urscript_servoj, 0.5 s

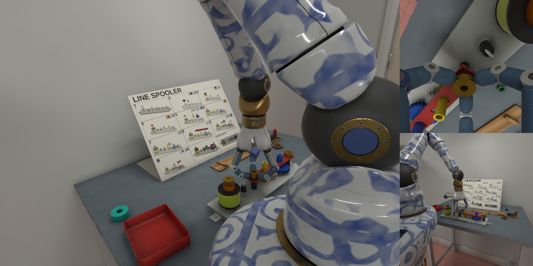R joints 2 34 -58 141 58 34 -93, 231 -236 850, 0 0 -100, 96 -27 0, 26, tips 0 -23 132, 17 10 132, -18 10 133. Torso joints 531. Base. Camera 110 297 1185, 43 -83 -35, -90 -43 -8
servoj([0.0405, 0.5929, -1.0101, 2.4549, 1.0160, 0.5923, -1.6214])
rq_move(208)
set_thumb([0.000, -0.023, 0.132])
set_index([0.017, 0.010, 0.132])
set_middle([-0.018, 0.010, 0.133])
set_torso([0.531])
set_base([0.000, 0.000, 0.0000])

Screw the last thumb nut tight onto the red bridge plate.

servoj([0.2335, 0.4672, -0.7812, 2.4530, 0.7856, 0.4693, -2.4212])
rq_move(212)
set_thumb([0.000, -0.022, 0.132])
set_index([0.016, 0.009, 0.132])
set_middle([-0.016, 0.009, 0.131])
set_torso([0.530])
set_base([0.000, 0.000, -0.0001])
